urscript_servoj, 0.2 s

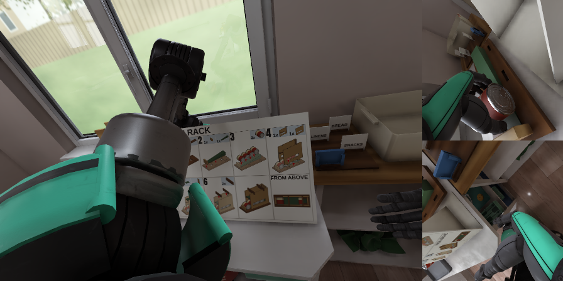R joints 71 -2 -47 59 79 -92 77, 498 165 121, -74 64 -21, 36 12 -92, 96, tips 15 -12 123, 21 106 124, 4 106 125, -13 107 122, -28 104 102. L joints 138 44 125 75 78 72 18, 380 661 62, 20 21 -96, -71 70 1, 71, tips 15 -3 125, 21 -89 126, 4 -90 126, -13 -90 122, -27 -92 108. Torso joints 127. Base. Head 63 27. Camera 169 82 518, 26 80 -54, 86 -45 -26
servoj([1.2387, -0.0418, -0.8266, 1.0328, 1.3819, -1.6001, 1.3353]) # right
rq_move(0) # right
set_thumb([0.015, -0.012, 0.123]) # right
set_index([0.021, 0.106, 0.124]) # right
set_middle([0.004, 0.106, 0.125]) # right
set_ring([-0.013, 0.107, 0.122]) # right
set_little([-0.028, 0.104, 0.102]) # right
servoj([2.4160, 0.7759, 2.1851, 1.3049, 1.3634, 1.2543, 0.3175]) # left
rq_move(66) # left
set_thumb([0.015, -0.003, 0.125]) # left
set_index([0.021, -0.089, 0.126]) # left
set_middle([0.004, -0.090, 0.126]) # left
set_ring([-0.013, -0.090, 0.122]) # left
set_little([-0.027, -0.092, 0.108]) # left
set_torso([0.127])
set_base([0.000, 0.000, 0.0000])
set_head([1.1063, 0.4630])

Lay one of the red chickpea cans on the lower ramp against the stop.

servoj([2.4217, 0.7688, 2.1733, 1.2867, 1.3584, 1.2670, 0.3426]) # left
rq_move(10) # left
set_thumb([0.015, 0.009, 0.125]) # left
set_index([0.021, -0.102, 0.126]) # left
set_middle([0.004, -0.102, 0.126]) # left
set_ring([-0.013, -0.102, 0.122]) # left
set_little([-0.028, -0.102, 0.104]) # left
set_base([0.000, 0.000, -0.0001])
